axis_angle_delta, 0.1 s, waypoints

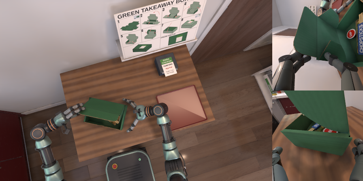R 519 -114 39, 13 84 -52, 99 -15 0, 126, tips 0 -96 131, 12 95 133, -12 95 133. L 595 84 217, 28 -96 -8, -4 7 -100, 36, tips 0 27 145, 12 -26 146, -12 -25 147. Base. Camera 423 -159 1147, 20 -5 -98, -25 -97 0

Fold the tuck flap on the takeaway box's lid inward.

right position: -0.7 -0.1 -0.1; rotation: 0.02 0.00 -1.00 9.2; thumb: 0.0 0.0 0.0; index: 0.0 0.0 0.0; middle: 0.0 0.1 0.0
left position: 2.2 -1.4 -0.1; rotation: 0.57 0.64 -0.52 11.2; gripper: 3.5; thumb: 0.0 0.0 0.1; index: 0.0 0.0 0.0; middle: 0.0 0.1 0.0
base: -0.1 0.0 0.0
